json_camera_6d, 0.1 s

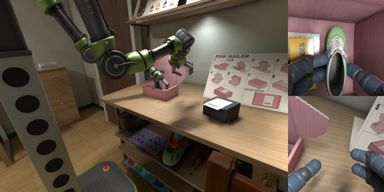R 245 -140 803, 56 44 70, 83 -20 -53, 41, tips 0 -30 145, 12 29 147, -12 29 146. L 146 -40 951, 47 82 32, 60 -3 -80, 23, tips 0 20 145, 12 -19 146, -12 -20 146. Base. Camera 1147, -9 -93 -36
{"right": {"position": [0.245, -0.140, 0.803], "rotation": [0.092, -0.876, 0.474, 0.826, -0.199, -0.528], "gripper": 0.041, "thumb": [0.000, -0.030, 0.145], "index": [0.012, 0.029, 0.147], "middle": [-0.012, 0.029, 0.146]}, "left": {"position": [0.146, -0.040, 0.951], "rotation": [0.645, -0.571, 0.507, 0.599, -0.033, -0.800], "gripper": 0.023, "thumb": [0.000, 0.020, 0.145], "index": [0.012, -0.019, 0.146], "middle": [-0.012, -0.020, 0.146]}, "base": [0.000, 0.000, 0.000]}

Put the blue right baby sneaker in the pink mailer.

{"right": {"position": [0.245, -0.140, 0.803], "rotation": [0.092, -0.875, 0.475, 0.826, -0.199, -0.528], "gripper": 0.041, "thumb": [0.000, -0.029, 0.145], "index": [0.012, 0.029, 0.147], "middle": [-0.012, 0.029, 0.146]}, "left": {"position": [0.145, -0.033, 0.954], "rotation": [0.646, -0.569, 0.509, 0.601, -0.031, -0.798], "gripper": 0.008, "thumb": [0.000, 0.015, 0.144], "index": [0.012, -0.016, 0.145], "middle": [-0.012, -0.017, 0.145]}, "base": [0.000, 0.000, 0.000]}
